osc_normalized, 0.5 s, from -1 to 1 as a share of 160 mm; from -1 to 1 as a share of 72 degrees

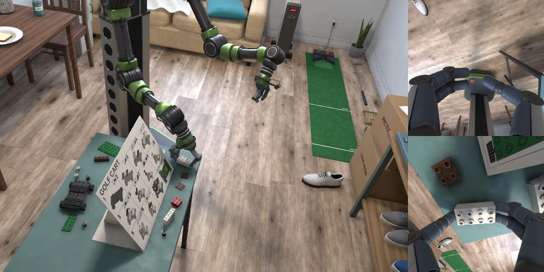R 575 -295 16, 0 0 -100, -97 -23 0, 60, tips 0 -40 136, 12 37 136, -12 37 136. L 655 154 170, 0 0 -100, 5 -100 0, 20, tips 0 19 129, 12 -18 131, -12 -18 131. Base. Camera 1269 -1211 1142, -42 64 -64, 78 62 10

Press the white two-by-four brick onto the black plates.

[0.000, 0.000, 0.000, 0.000, 0.000, 0.000, 0.33, 0.000, 0.176, -0.053, 0.000, -0.132, -0.028, 0.000, -0.132, -0.028, 0.000, 0.000, 0.000, 0.000, 0.000, 0.000, 0.67, 0.000, 0.000, 0.000, 0.000, 0.000, 0.000, 0.000, 0.000, 0.000, 0.000, 0.000, 0.000]
